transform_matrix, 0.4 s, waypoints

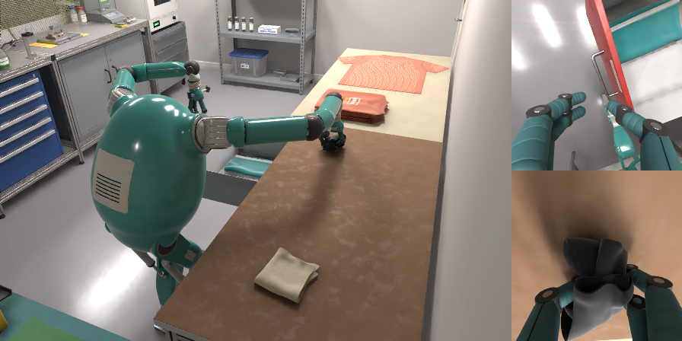R 640 -417 838, 17 2 -98, -11 99 0, 9, tips 0 -9 143, 12 25 144, -12 9 148. L 468 201 904, -2 -8 -100, -24 -97 9, 30, tips 0 24 146, 12 -23 147, -12 -23 147. Base. Camera -887 -1055 1738, 70 48 -53, 56 -83 -3
right matrix: -0.979 -0.108 0.174 0.640 -0.107 0.994 0.017 -0.417 -0.175 -0.002 -0.985 0.838; gripper: 0.009; thumb: 0.000 -0.009 0.143; index: 0.012 0.025 0.144; middle: -0.012 0.009 0.148
left matrix: 0.970 -0.243 -0.022 0.468 -0.244 -0.966 -0.084 0.201 -0.001 0.086 -0.996 0.904; gripper: 0.030; thumb: 0.000 0.024 0.146; index: 0.012 -0.023 0.147; middle: -0.012 -0.023 0.147
base: 0.000 0.000 0.000

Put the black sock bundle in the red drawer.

right matrix: -0.980 -0.107 0.168 0.639 -0.106 0.994 0.015 -0.417 -0.169 -0.003 -0.986 0.838; gripper: 0.000; thumb: 0.000 0.022 0.124; index: 0.012 0.013 0.141; middle: -0.012 -0.026 0.129
left matrix: 0.970 -0.243 -0.023 0.468 -0.244 -0.966 -0.083 0.201 -0.002 0.086 -0.996 0.903; gripper: 0.031; thumb: 0.000 0.025 0.145; index: 0.012 -0.024 0.147; middle: -0.012 -0.023 0.146
